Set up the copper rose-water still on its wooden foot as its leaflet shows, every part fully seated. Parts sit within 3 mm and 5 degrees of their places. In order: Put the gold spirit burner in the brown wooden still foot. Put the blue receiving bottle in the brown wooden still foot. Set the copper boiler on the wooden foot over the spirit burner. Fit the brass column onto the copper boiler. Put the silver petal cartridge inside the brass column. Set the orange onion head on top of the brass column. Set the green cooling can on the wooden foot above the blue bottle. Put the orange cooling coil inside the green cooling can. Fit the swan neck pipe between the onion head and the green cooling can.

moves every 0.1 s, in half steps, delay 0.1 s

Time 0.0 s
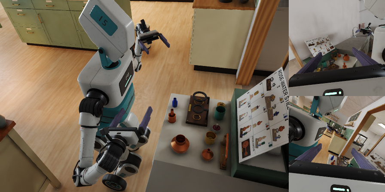C544 R476666403533507594590468471128e411721355 L506667522539508408408501461128e462734579

hold
R500496500 L500496500
R500484500e500484500 L500484500e500484500
R500468500e499468502 L500470500e499468497
R500456500e500456500 L500458500e500458500
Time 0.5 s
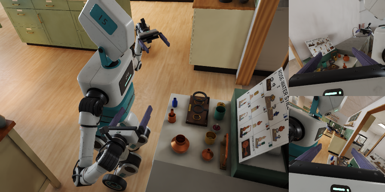C544 R476663403533507594590469471128e411720355 L506664522539508408408501461128e462733579

R500448500e502452495 L500448500e505450509
R500450500e502452495 L500448500e505450509
R500458500e500458500 L500456500e501458503
R500460500e500460500 L500460500e500460500
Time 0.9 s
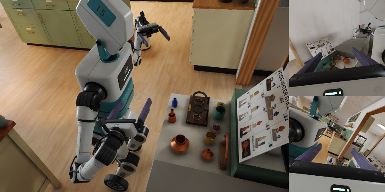C544 R476651403533507594590469471128e412707354 L506652522539508408408501461128e462720580

R500462500e499462502 L500462500e499462497
R500460500e499460502 L500460500e499460497
R500460500e499460502 L500460500e499460497
R500464500e499462502 L500464500e497462497
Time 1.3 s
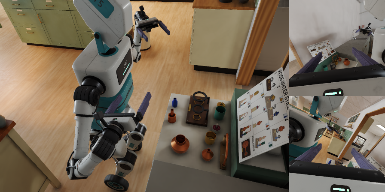C544 R476643403533507594590469471128e412701354 L506644522539508408408501461128e462713580

R500474500e497470507 L500474500e492472488
R500486500e497484507 L500488500e494486489
hold
R500500500
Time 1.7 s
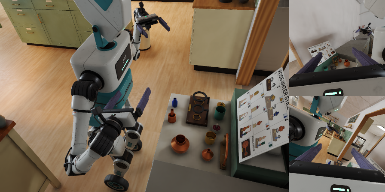C544 R476639403533507594590469471128e411694355 L506640522539508408408501461128e461707578

hold
hold
L500498500 B499500497
B498500488
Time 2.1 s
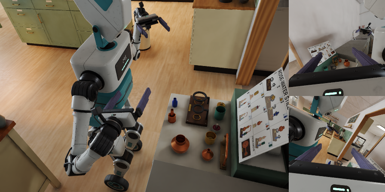C544 R476639403533507594590468471128e411694355 L506640522539508408408501461128e461707578

B495500474
B492500459
B490501447
R496500498 L499500497 B488501438
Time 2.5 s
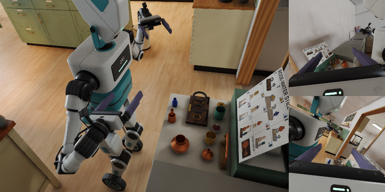C544 R464639399544507590586468460128e394694359 L508640514528508404404501472128e470707575

L501500498 B487501432
B486501429
B486501429
B487501431
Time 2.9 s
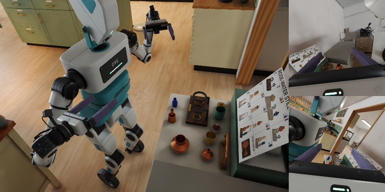C544 R443639395560507580577468445128e371695367 L509640499509508401400501491128e481707568

B489500438
B490500447
B492500459
R502498501 L501500503 B495501472
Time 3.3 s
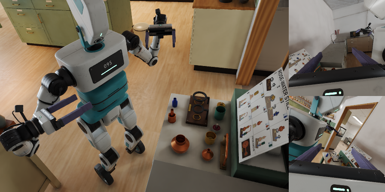C544 R422639395574507567565468431128e343695384 L506640485490508401401501510128e494707556

B498500486
R504500500
L500500500
hold
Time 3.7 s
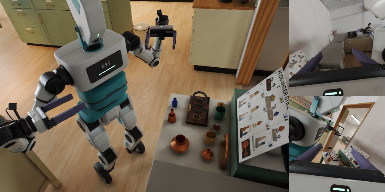C544 R420639395576507565563469429128e340694386 L506640483488508401401501512128e495707554

hold
hold
L514518498504498502460
L530538496510496502460
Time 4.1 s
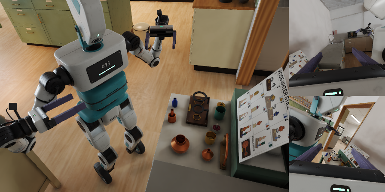C544 R420639395576507565564469430128e340694386 L507640483488508401401501512128e495707554

L545558492517492506460
L559574491522488505460
L568582491525488507460
L572584491527488508466
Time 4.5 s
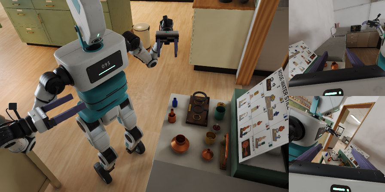C544 R420639395576507565564468430128e340694386 L518654482493520402400496506068e492709555

L576584493528486506500
L577582495530484507500
L579580496532484508500
L579576496532484508500
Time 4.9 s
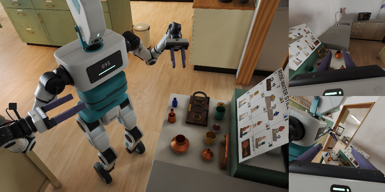C544 R420639395576507565564468429128e340694386 L534672480500541409401489495044e492706559

L580572497532482508500
L580568499533482509500
L577564500533482509500
L576560502532482508500
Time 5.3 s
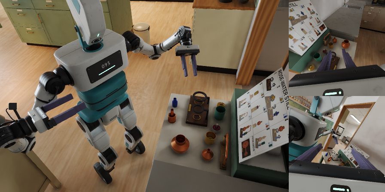C544 R420639395576507565564468429128e340694386 L551688479506562422403485481044e499698564

L575556503532484508500
L576552502532484508500
L574550501532484508500
L572548502530484507500
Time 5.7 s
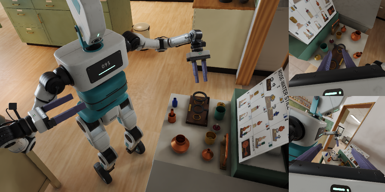C544 R420639395576507565564468429128e340694386 L569703479509581442408485465044e515681566

L566546504526484505500
L558542502524486504500
L556544503523488504500e542468464
L559552505523486504500e537512442
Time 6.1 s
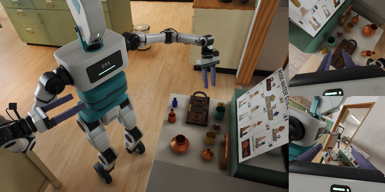C544 R420639395576507565563468429128e340694386 L580712480510591459412489455044e523670563

L558564502524486506500e534536425
L557572500524486506500
L557580500524488504500
L553582500524488504500
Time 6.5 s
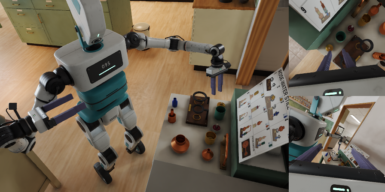C544 R420639395576507565564469429128e340694386 L593727481508597476417493445044e531675548

L548578500523488504500
L538560499517492501500
L526540501511494500500
L515520500507496499500
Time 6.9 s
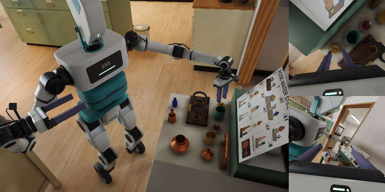C544 R420639395576507565564469429128e340694386 L602742481505600491421499439044e535678530

hold
L503500499
L502500501498500499500
L500500500
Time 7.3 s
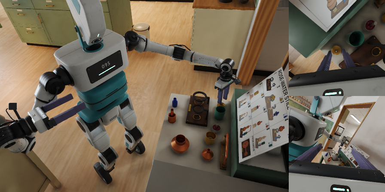C544 R420639395576507565564468430128e340694386 L603744481505600494421500438044e536678526

hold
L500506504
L500514509
L501526507
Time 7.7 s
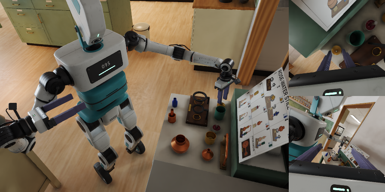C544 R420639395576507565564469430128e340694386 L603745482506600493421500438044e536678527

L501532503
L501530498
L501524498
L501514498
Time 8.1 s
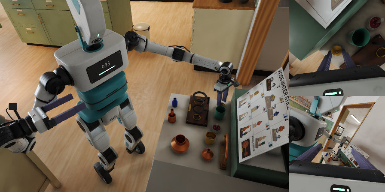C544 R420639395576507565564469429128e340694386 L603751482505600493421500438044e535680526

hold
hold
L502500501500500500460
L502500501500500500460
L500500500500500500460
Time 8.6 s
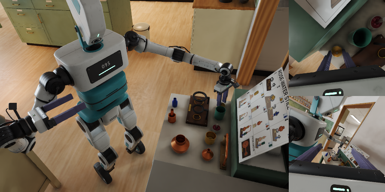C544 R420639395576507565564469430128e340694386 L603752482505600493421500438044e535680525

hold
L500500500500500500477
hold
L500498500
L499484502
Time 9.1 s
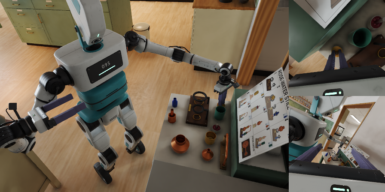C544 R420639395576507565564469430128e340694386 L603752482505600493421500438015e535680525

L497464501500498500500
L488440501500496500500
L481422503500492500500
L473414507500488500500e500486535
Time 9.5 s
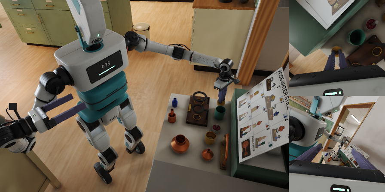C544 R420639395576507565564469430128e340694386 L602743482506600493423501436015e536679528

L465414508499488502500
L464428508501488503500
L464446508501488503500
L462462507499488502500
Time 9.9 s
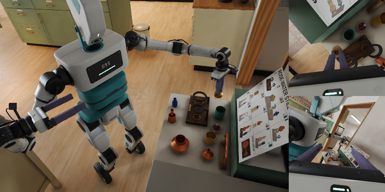C544 R420639395576507565564468430128e340694386 L595726484507600494429501430015e535675536

L458470510499488502500
L446486513499488502500
L433506516500488500500
L428526518500490500500
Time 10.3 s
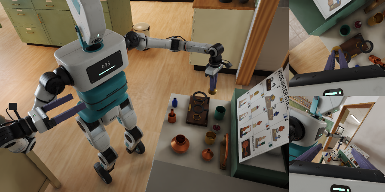C544 R420639395576507565564469430128e340694386 L582722487508600495437501422015e532673548

L430536519499490502500e471498555
L445532515501492503500
L463524509501496503500
L480512504499498502500
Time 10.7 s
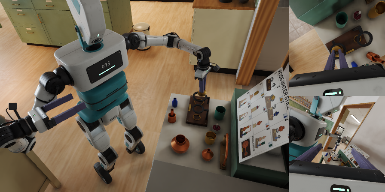C544 R420639395576507565564469430128e340694386 L570728490507600495441500419015e527672557

hold
hold
L500500500
hold
L500508500
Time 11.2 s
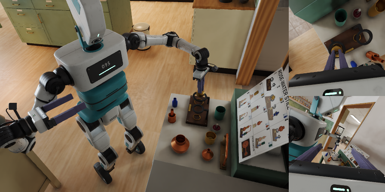C544 R420639395576507565564469430128e340694386 L569729490507600495442500419015e526672558

L499518502
L499526502
L500530500
L501540498
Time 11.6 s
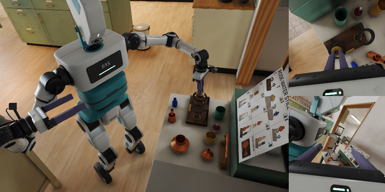C544 R420639395576507565564469430128e340694386 L569733491507600495442500419015e526673558

L500548500
L500548500
L500540500
L498530499
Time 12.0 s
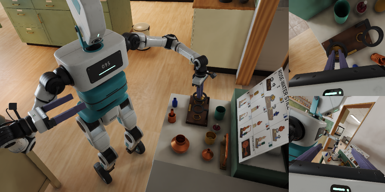C544 R420639395576507565564469430128e340694386 L569743490507600495442500419015e524677557

L498522499
L500512500
hold
hold
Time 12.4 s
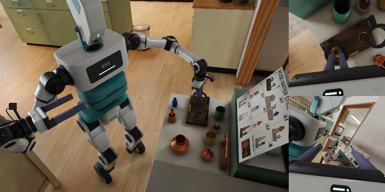C544 R420639395576507565564468430128e340694386 L569747490507600495442500419015e524678557

L500500500500500500510
hold
hold
hold
